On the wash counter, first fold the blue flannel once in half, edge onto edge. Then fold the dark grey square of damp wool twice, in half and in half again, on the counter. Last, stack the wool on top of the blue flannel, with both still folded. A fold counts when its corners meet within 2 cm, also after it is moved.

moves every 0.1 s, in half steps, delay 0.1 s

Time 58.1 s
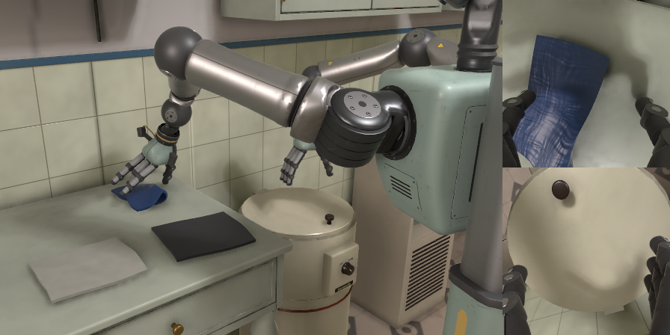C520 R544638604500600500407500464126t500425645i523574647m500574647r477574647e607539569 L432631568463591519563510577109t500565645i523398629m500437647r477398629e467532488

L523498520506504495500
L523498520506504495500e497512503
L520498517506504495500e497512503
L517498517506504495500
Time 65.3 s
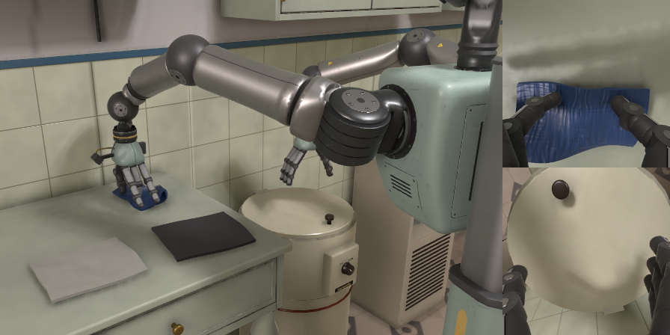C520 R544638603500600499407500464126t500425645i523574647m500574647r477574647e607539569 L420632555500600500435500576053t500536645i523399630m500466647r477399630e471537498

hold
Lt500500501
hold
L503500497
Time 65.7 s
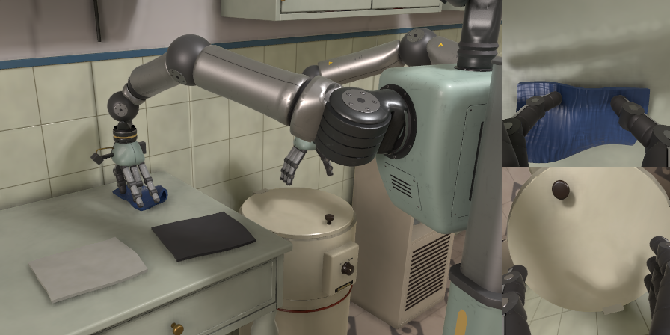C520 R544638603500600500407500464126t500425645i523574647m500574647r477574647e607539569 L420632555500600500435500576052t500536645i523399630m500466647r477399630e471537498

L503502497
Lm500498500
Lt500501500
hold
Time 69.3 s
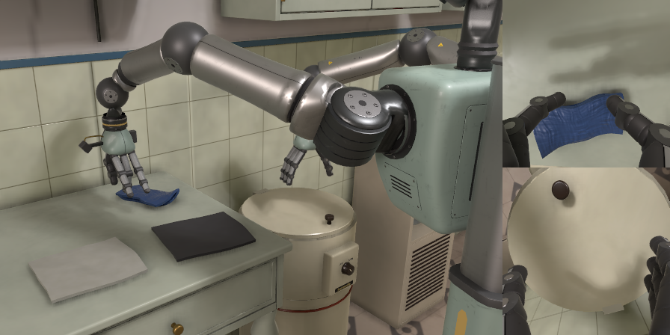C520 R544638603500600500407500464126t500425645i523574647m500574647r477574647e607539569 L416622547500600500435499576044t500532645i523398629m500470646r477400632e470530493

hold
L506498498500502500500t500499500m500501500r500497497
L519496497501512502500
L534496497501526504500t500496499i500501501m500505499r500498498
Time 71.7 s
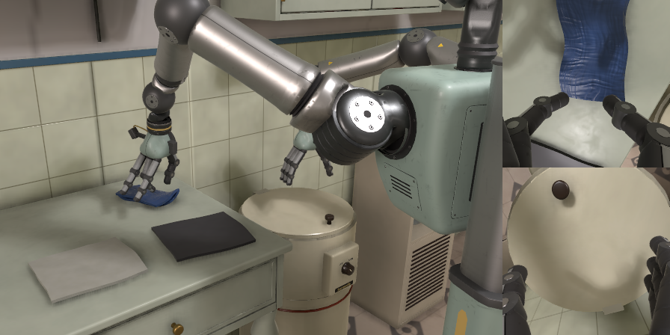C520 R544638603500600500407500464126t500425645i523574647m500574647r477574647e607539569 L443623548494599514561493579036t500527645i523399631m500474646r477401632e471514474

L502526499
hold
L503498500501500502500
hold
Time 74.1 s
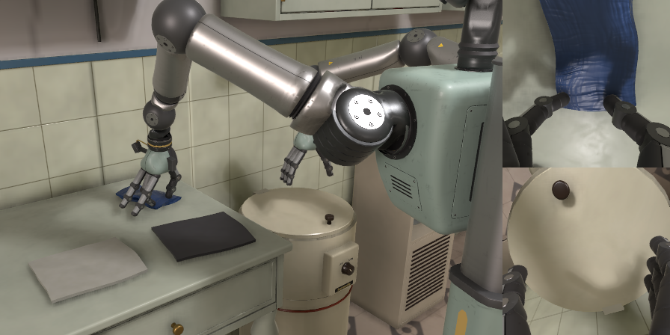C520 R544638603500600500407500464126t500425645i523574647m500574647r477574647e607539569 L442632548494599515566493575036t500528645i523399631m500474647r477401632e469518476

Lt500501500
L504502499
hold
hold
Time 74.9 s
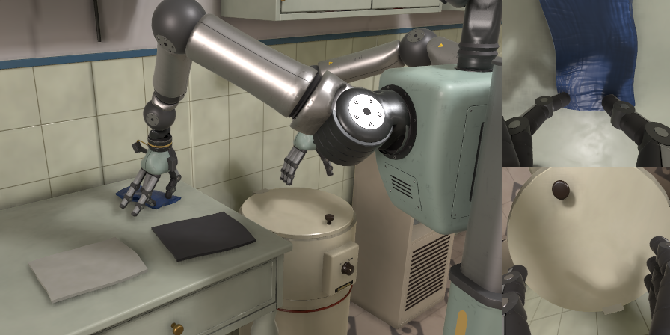C520 R544638603500600500407500464126t500425645i523574647m500574647r477574647e607539569 L442633548494599515566493575030t500524645i523400631m500476647r477401632e469518476

Lt500495499i500498498m500507498r500498498
Lt500492497i500501501m500514495r500501500
Lt500490497i500505504m500517495r500504503
Lt500491497i500507505m500514496r500505504
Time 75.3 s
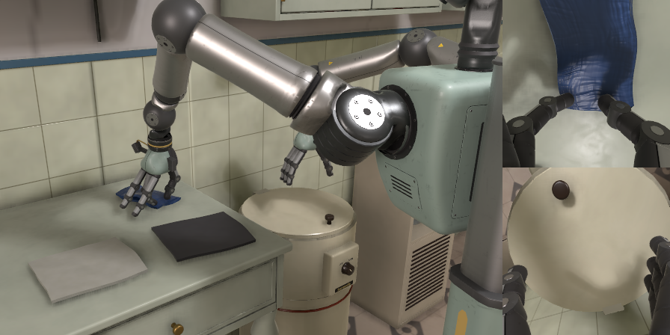C520 R544638603500600499407500464126t500425645i523574647m500574647r477574647e607539569 L443633548494599515566493575017t500519644i523402633m500485644r477405635e469518476

L503502497t500493498i500507505r500504503
Lt500493498i500507505m500506498r500503502
Li500507504
Li500507504m500504500r500501500
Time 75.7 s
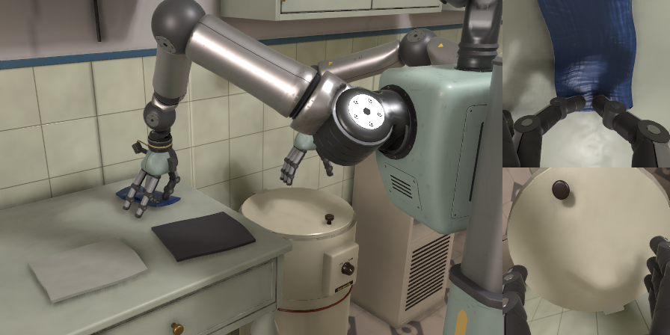C520 R544638603500600499407500464126t500425645i523574647m500574647r477574647e607539569 L443633548494599515566493575003t500514643i523411640m500493642r477412641e469519476

Lt500496499i500505503m500503500
Lt500496500i500506503m500503500
L502496499r500501500
L502484499t500502501i500497498m500495502r500494496
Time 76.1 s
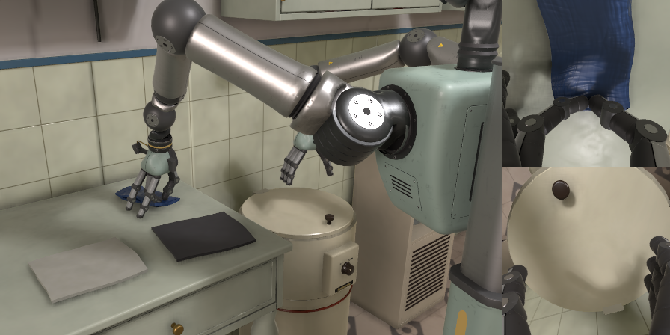C520 R544638603500600500407500464126t500425645i523574647m500574647r477574647e607539569 L443633548494599515566493575000t500511643i523418643m500496643r477416643e469519476

L500476497t500513502i500486492m500483503r500490493
L498482494502498499500t500519502i500481487m500477503r500482487
L493492492503494497500t500517502i500485488r500486489
L489496491505492496500m500489501
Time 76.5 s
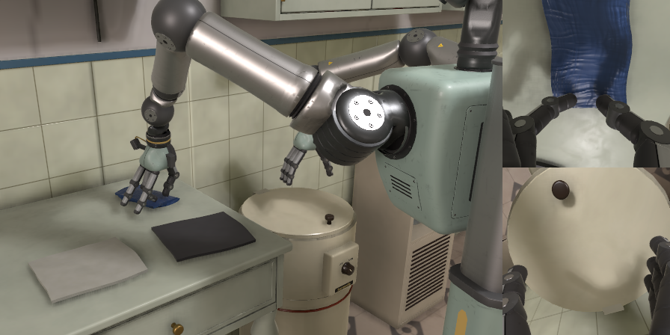C520 R544638603500600500407500464126t500425645i523574647m500574647r477574647e607539569 L442630547495599516564491576032t500525645i523403634m500476646r477405636e469518474

L489498491505492496500i500493493
L491500489505494496500r500496497
L492500491505494496500
L491498492504492499500i500496496
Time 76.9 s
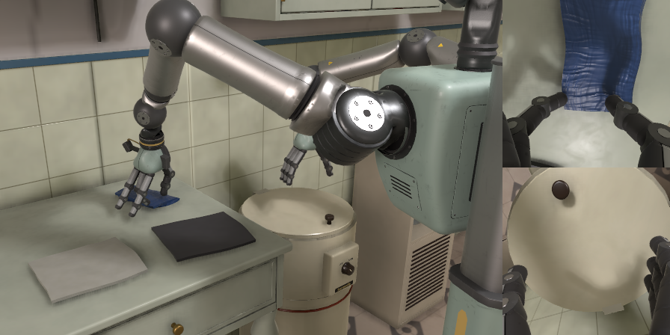C520 R544638603500600500407500464126t500425645i523574647m500574647r477574647e607539569 L439630545497598519560487579041t500530645i523401632m500472646r477403634e467519470

L491498492504492499500r500496496
L498502494r500496496
L500504497
L502506499r500497498
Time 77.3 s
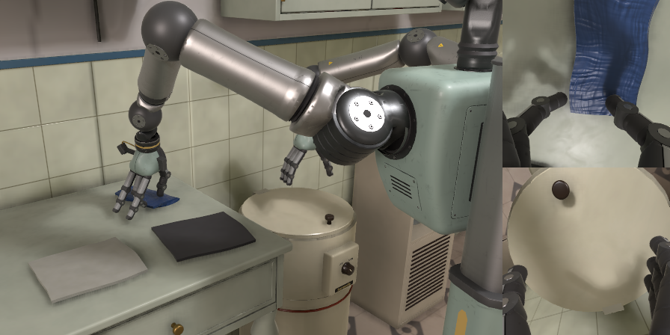C520 R544638603500600500407500464126t500425645i523574647m500574647r477574647e607539569 L437631544497598520557485581041t500530645i523402633m500472646r477402633e466521468

L502506499i500496496
Lr500496496
hold
Lr500498498
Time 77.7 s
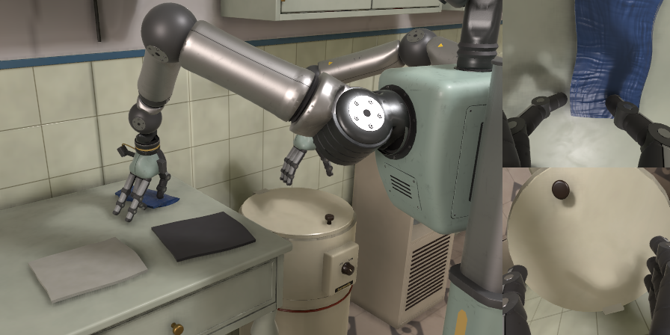C520 R544638603500600499407500464126t500425645i523574647m500574647r477574647e607539569 L437632545497598520557485581041t500530645i523402633m500472646r477398630e466521469

Li500496496
hold
hold
hold
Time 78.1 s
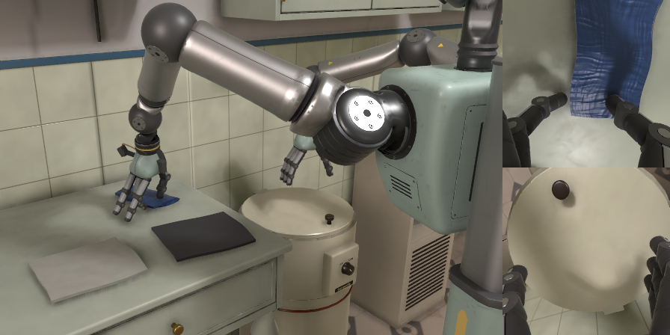C520 R544638603500600499407500464126t500425645i523574647m500574647r477574647e607539569 L437632545497598520557485581041t500530645i523402633m500472646r477397629e466521469

L503496500i500496496
hold
hold
L502498499
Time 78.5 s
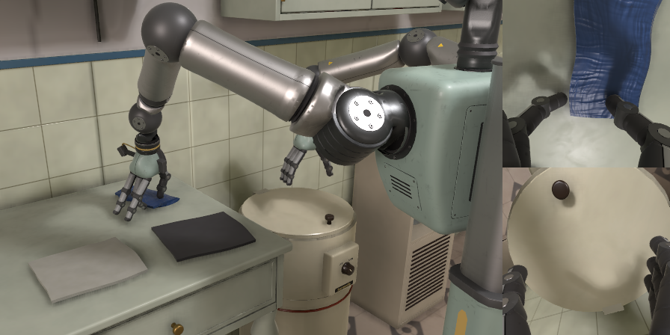C520 R544638603500600500407500464126t500425645i523574647m500574647r477574647e607539569 L437632545497598520557485581041t500530645i523402633m500472646r477397629e466521469

L502502499i500496496
L503506497
L503508497
L502498499
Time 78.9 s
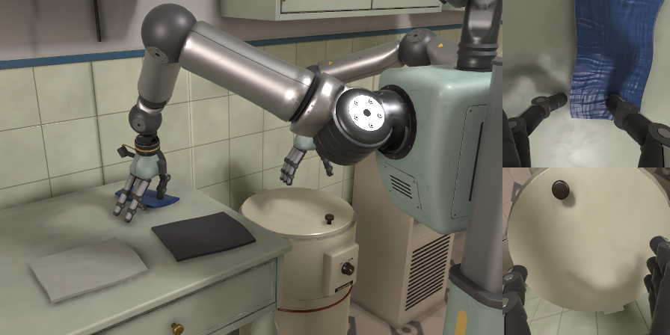C520 R544638603500600500407500464126t500425645i523574647m500574647r477574647e607539569 L437633545497598521557485581041t500531645i523403634m500472646r477397629e466521469

Li500496496m500499501
hold
L504498499
Lt500500499
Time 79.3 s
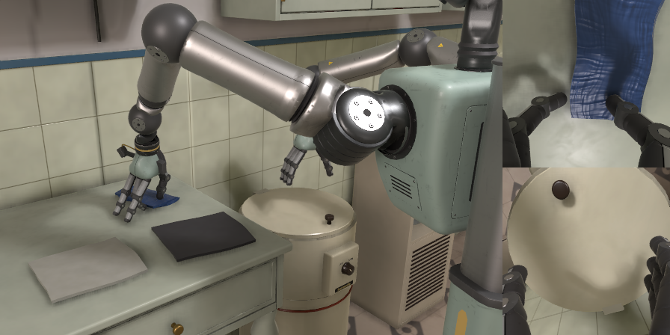C520 R544638603500600500407500464126t500425645i523574647m500574647r477574647e607539569 L437633545497598520557485581041t500531645i523403634m500471646r477397629e466521469

Li500496497
hold
L502500499497500503500
L503500500493498504500i500496496
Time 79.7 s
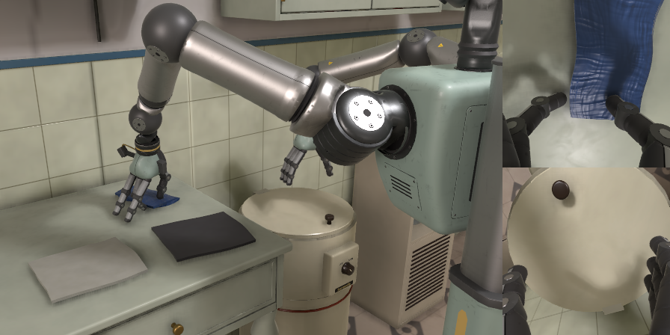C520 R544638603500600500407500464126t500425645i523574647m500574647r477574647e607539569 L437633545497598519557486581041t500531644i523401632m500472646r477397629e466521470

L503500500494498505500
Lt500500501i500496497
Li500498498m500499500
Li500496497
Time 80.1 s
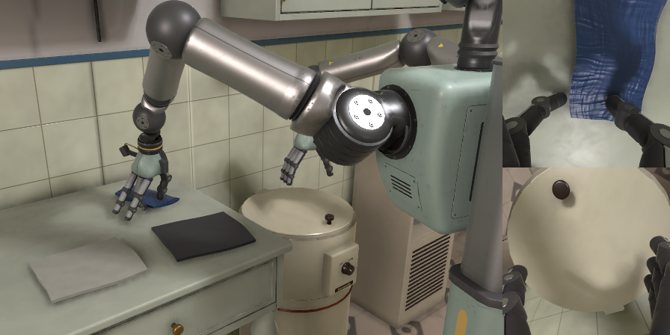C520 R544638604500600499407500464126t500425645i523574647m500574647r477574647e607539569 L437633545494598517557489581041t500530644i523399631m500471647r477397629e467520472

Lm500501500
L503500500t500496500i500499499m500505500
L504500502499498498500t500495500
L504498505496498501500t500495500m500505500
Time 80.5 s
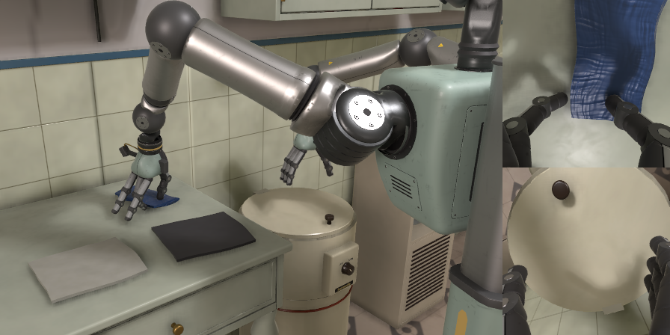C520 R544638603500600500407500464126t500425645i523574647m500574647r477574647e607539569 L437633545495598517557489582038t500529645i523399630m500473647r477397629e467520472

L504498505493498504500t500495500m500504500
L507496505487498509500t500497499i500499499m500505499r500501501
L505494503479496516500t500493498i500501501m500510497r500505504e525492563
L505494503473496518500t500491498i500505504m500514496r500506505e529500576
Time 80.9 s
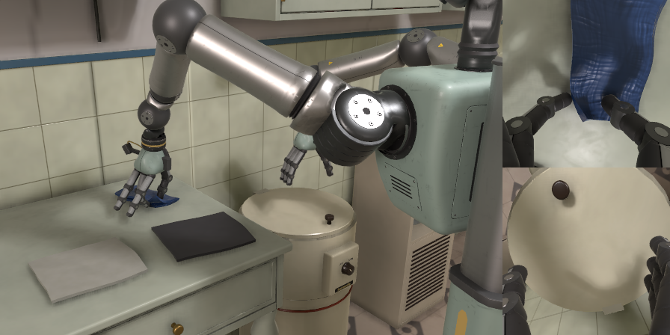C520 R544638603500600500407500464126t500425645i523574647m500574647r477574647e607539569 L438632546489599507556500583027t500525644i523400632m500480646r477399630e471518481

L507492505470494521500i500507505r500506505e532508583
L508492503469494522500t500501501i500496496m500494502r500496497e535516586
L508492503470496521500t500504502m500489503r500495496e528532581
L507494502481496514500t500505502m500489503e516532555
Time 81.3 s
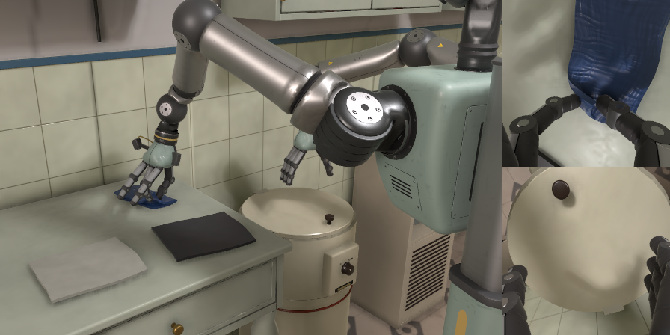C520 R544638604500600499407500464126t500425645i523574647m500574647r477574647e607539569 L438631547474595484550527582021t500521644i523401632m500482646r477399631e477521497

L504498499491498505500t500505502m500496501
hold
Lt500505502
Lt500505501
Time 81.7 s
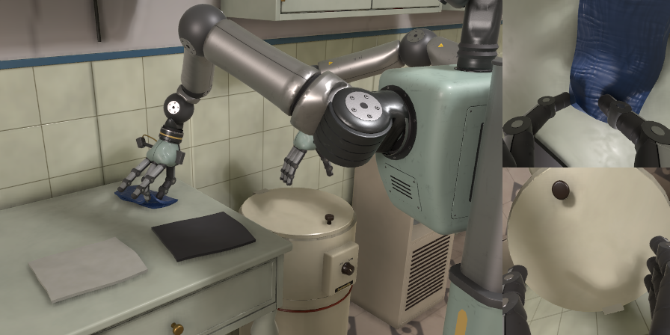C520 R544638603500600500407500464126t500425645i523574647m500574647r477574647e607539569 L439630547472594481549531581027t500522645i523398629m500477647r477398629e478523499

L503498500
hold
Lt500505501
hold
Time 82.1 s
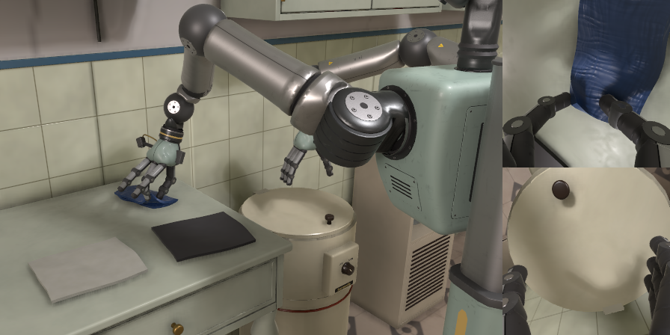C520 R544638603500600500407500464126t500425645i523574647m500574647r477574647e607539569 L439630547472594480549532581028t500523645i523398629m500478647r477398629e478523499

hold
L505502503501500502500t500498500m500503500
L508502506501502502500t500495500m500505500e498512507
L508504506503502500500t500495500m500505500e490516498
